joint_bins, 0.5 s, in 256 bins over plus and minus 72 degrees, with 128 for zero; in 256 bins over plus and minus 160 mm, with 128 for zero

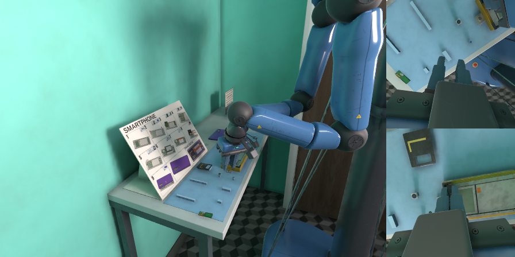R joints -48 8 88 -14 -85 52, 420 84 825, 31 -2 -95, -7 -100 0, 6. L joints 17 -14 124 17 -102 -61, 375 238 895, 21 -23 -95, -75 -66 0, 22. Torso joints 731. Base. Camera 210 917 1309, 37 -85 -36, -92 -38 -5

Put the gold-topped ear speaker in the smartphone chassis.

128 128 127 128 129 128 38 128 128 128 128 128 128 60 128 128 128 128
